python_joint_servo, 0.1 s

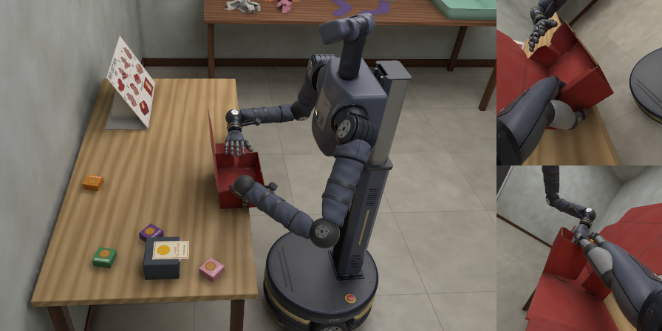R joints 1 28 -7 97 105 -79 -81, 392 -132 813, -1 66 -76, 8 75 65, 36, tips 59 98 81, 27 143 97, 4 154 102, -18 144 97, -42 119 90. L joints 27 42 -45 109 77 -70 -49, 406 116 797, 0 -3 -100, 2 100 -3, 4, tips 17 -42 123, 22 -61 125, 5 -62 124, -12 -63 121, -28 -61 110. Torso joints 682. Base. Camera 607 1453 2069, -12 -77 -62, -99 12 4
right.servo_j([0.010, 0.493, -0.119, 1.690, 1.835, -1.384, -1.406])
right.gripper.move(0.036)
right.move_thumb(0.059, 0.098, 0.081)
right.move_index(0.027, 0.143, 0.097)
right.move_middle(0.004, 0.154, 0.102)
right.move_ring(-0.018, 0.144, 0.097)
right.move_little(-0.042, 0.119, 0.090)
left.servo_j([0.476, 0.742, -0.786, 1.907, 1.344, -1.220, -0.847])
left.gripper.move(0.004)
left.move_thumb(0.017, -0.042, 0.123)
left.move_index(0.022, -0.061, 0.125)
left.move_middle(0.005, -0.062, 0.124)
left.move_ring(-0.012, -0.063, 0.121)
left.move_little(-0.028, -0.061, 0.110)
torso.move(0.682)
base.move(0.000, 0.000, 0.000)

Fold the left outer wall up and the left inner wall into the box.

right.servo_j([-0.146, 0.565, 0.010, 1.817, 1.856, -1.335, -1.396])
right.gripper.move(0.033)
right.move_thumb(0.058, 0.102, 0.076)
right.move_index(0.027, 0.144, 0.096)
right.move_middle(0.004, 0.153, 0.103)
right.move_ring(-0.017, 0.145, 0.097)
right.move_little(-0.040, 0.121, 0.088)
left.servo_j([0.472, 0.734, -0.794, 1.887, 1.330, -1.213, -0.853])
left.gripper.move(0.000)
left.move_thumb(0.017, -0.052, 0.119)
left.move_index(0.021, -0.055, 0.123)
left.move_middle(0.005, -0.061, 0.124)
left.move_ring(-0.012, -0.062, 0.120)
left.move_little(-0.028, -0.059, 0.109)
